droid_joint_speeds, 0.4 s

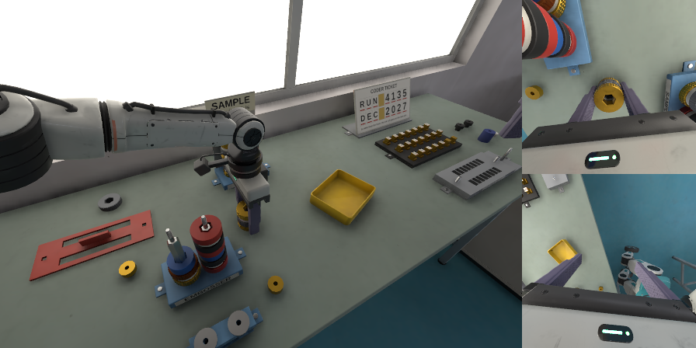R joints 158 68 -121 107 -58 115 -49, 328 -367 1172, 0 0 -100, -100 3 0, 128. L joints 98 4 -113 70 106 -72 -5, 511 -2 864, 0 0 -100, 92 39 0, 56. Torso joints 352. Base. Head -4 41. Camera 154 -6 1329, 75 -6 -66, -8 -100 0

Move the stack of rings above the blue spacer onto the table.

[0.00, 0.00, 0.00, 0.00, 0.00, 0.00, 0.00, 0.00, -0.01, 0.00, -0.01, 0.01, -0.01, 0.01, 0.00, 0.45, 0.000, 0.000, 0.000, 0.000, 0.00, 0.00]
